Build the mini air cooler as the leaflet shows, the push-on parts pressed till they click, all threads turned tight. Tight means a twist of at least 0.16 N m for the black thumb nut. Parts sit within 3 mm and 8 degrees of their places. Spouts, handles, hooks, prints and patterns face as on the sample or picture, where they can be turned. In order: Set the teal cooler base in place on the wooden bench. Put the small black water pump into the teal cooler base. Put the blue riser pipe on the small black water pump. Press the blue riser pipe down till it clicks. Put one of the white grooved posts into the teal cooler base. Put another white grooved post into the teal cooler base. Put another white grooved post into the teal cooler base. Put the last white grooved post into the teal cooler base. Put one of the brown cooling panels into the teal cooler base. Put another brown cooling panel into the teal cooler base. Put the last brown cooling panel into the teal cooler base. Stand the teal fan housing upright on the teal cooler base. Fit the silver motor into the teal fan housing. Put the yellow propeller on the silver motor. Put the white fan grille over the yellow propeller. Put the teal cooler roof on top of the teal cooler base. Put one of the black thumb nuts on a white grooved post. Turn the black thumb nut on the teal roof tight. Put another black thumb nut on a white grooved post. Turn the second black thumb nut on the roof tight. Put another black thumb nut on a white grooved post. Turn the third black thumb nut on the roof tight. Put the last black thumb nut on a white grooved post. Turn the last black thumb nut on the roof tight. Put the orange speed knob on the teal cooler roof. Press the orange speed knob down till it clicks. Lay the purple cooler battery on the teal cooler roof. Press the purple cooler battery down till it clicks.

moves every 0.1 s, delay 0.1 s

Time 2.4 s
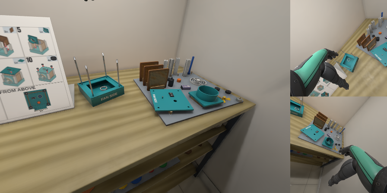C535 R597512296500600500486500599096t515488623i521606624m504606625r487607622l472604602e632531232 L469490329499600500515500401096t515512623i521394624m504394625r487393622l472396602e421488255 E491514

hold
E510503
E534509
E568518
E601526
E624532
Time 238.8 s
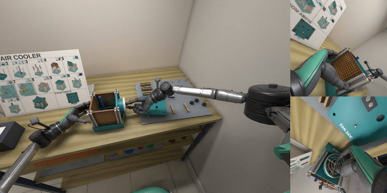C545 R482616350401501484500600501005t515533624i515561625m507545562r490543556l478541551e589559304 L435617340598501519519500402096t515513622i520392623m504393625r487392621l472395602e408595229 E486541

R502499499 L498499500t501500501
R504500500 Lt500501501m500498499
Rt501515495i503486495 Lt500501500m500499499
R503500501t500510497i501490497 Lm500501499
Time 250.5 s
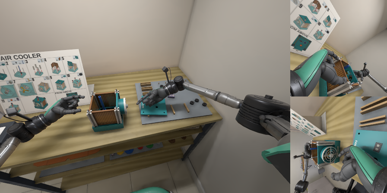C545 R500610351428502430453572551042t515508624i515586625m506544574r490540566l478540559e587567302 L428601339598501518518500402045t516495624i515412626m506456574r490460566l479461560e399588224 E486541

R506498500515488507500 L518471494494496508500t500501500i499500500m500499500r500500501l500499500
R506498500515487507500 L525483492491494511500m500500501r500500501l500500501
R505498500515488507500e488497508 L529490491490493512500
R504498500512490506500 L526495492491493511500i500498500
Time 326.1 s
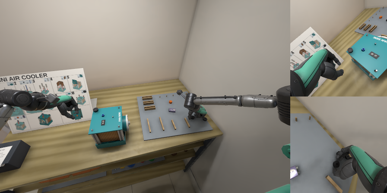C543 R580648364501600499590500543037t515521624i524573625m506573625r490540566l478539559e602551299 L419608336515599495489497401006t515469625i516438625m506457574r490460566l478461559e396584235 E486541

hold
hold
Rt500503500i500498500m500497500
Rt500505500i500496500m500495500
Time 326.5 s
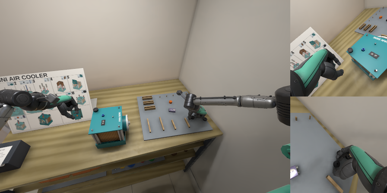C543 R580649365501600500590500543037t515521624i524573625m506572625r490540566l478539559e602552300 L419608336515599495489497401006t515469625i516438625m506457574r490460566l478461559e396584235 E486541

Rt500505500i500496500m500495500
Rt500505500i500496500m500495500
Rt500504500i500496500m500495500
Rt500504500i500496500m500495500
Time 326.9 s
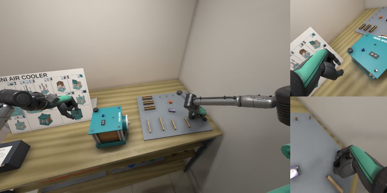C543 R580649365501600499590500543026t515526624i524568625m506567625r490540566l478539559e602552299 L419608336515599495489497401006t515469625i516438625m506457574r490460566l478461559e396584235 E486541

Rt500504500i500496500m500495500
Rt500499500i500496500m501500500
Ri500495500
Rt501506499i499499500m500496499
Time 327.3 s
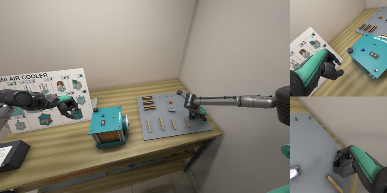C543 R580649365501600499590500543022t515527625i524564625m506564626r490540566l478539559e602552300 L419608336515599495489497401006t515469625i516438625m506457574r490460566l478461559e396584235 E486541

Rt501514497i499498499m499493498r500500498l501501498
Rt501513497r500500497
R500499500t501513496i499495498r500500497l501501497
R500494500m500493497r500500497
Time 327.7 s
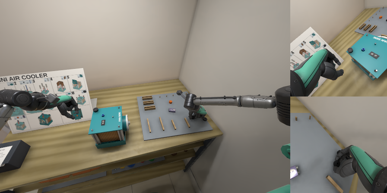C543 R580649365501600499590500543019t515529624i524564625m506563626r490540564l479540557e602552299 L419608336515599495489497401006t515469625i516438625m506457574r490460566l478461559e396584235 E486541

R500488500i499494498r500500497l500500498
R501484500r500500497l500500498
R500485499t500513497r500500497l500500498
R500490500
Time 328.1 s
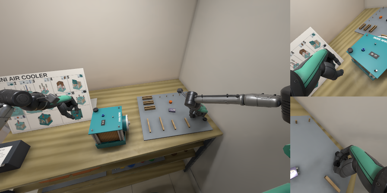C543 R580645364501600500590500543019t515529624i523563625m506562626r490540561l479540555e603550299 L419608336515599495489497401006t515469625i516438625m506457574r490460566l478461559e396584235 E486541

Rr500501497l500501498
R500499500
hold
Rr499501499l500501499
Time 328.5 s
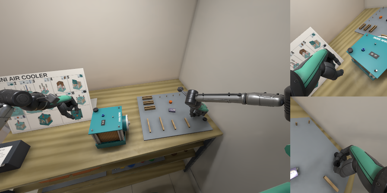C543 R580642364501600499590500543019t515529624i523563625m506562626r490541557l479541552e604549298 L419608336515599495489497401006t515469625i516438625m506457574r490460566l478461559e396584235 E486541

hold
hold
R501499498r500502499l500500499
hold
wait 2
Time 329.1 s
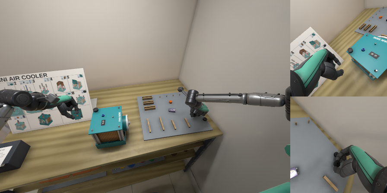C543 R581642364501600499590500543019t515529624i523563625m506562626r490543556l478542551e604549298 L419608336515599495489497401006t515469625i516438625m506457574r490460566l478461559e396584235 E486541

R498498500500498500500 L503500500499500498500
R494497501500495500500 L507500499498499496500
R487495502500491500500e499495502 L513499498496498493500
R481494504500487500500 L519498497494496491500
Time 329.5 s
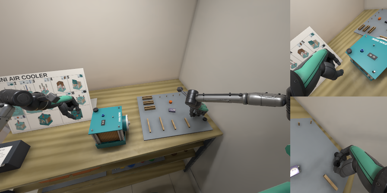C543 R579641364501600499588500547019t515529624i523563625m506562626r490543556l478542551e605549298 L421608336519598493490495401006t515469625i516438625m506457574r490460566l478461559e397584235 E486541

R475491506501482500500t499513496 L525498496492496488500
R472491506500480500500 L529499495490495485500
R471490506500479500500 L531499495489495484500
R470490506500479500500 L531499495490495484500
